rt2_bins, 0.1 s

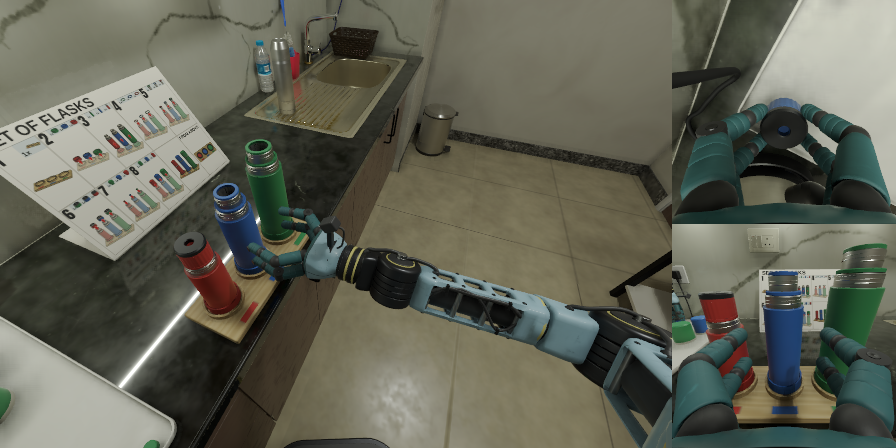R 445 102 996, 43 90 0, 90 -43 0, 75, tips 19 -46 131, 19 45 131, -19 46 131, -19 -46 131. L 134 789 886, 0 1 -100, 17 -99 0, 33, tips 19 25 131, 19 -24 131, -19 -25 131, -19 25 131. Base. Camera 131 0 1366, 68 -2 -74, -3 -100 0

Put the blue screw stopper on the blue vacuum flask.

0 128 128 128 128 128 128 83 128 128 128 128 128 128 128 128 128 128 128 128 127 127 133 128 128 128 222 128 128 128 128 128 128 128 128 128 128 128 128 128 128 128
